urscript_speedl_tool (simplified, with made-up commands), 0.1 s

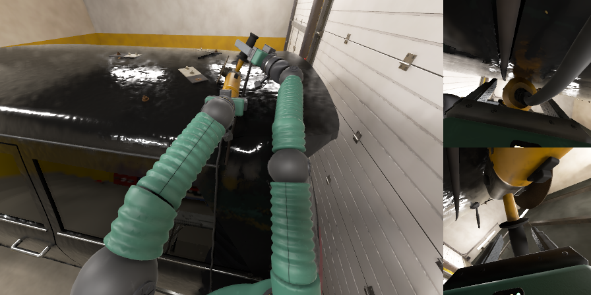R 96 122 771, -49 -21 84, -76 -36 -54, 73. L 27 259 570, 14 29 95, -99 0 15, 100. Base. Head -29 40. Camera 1977, 0 65 76, 100 0 0

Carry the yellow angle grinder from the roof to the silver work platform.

right: speedl(in_tool([0.000, 0.000, 0.000, 0.00, 0.00, 0.00]), a=5)
right: rq_move(86)
left: speedl(in_tool([0.000, 0.000, 0.000, 0.00, 0.00, 0.00]), a=5)
left: rq_move(23)
set_base([0.000, 0.000, 0.00])
set_head([0.00, 0.00])
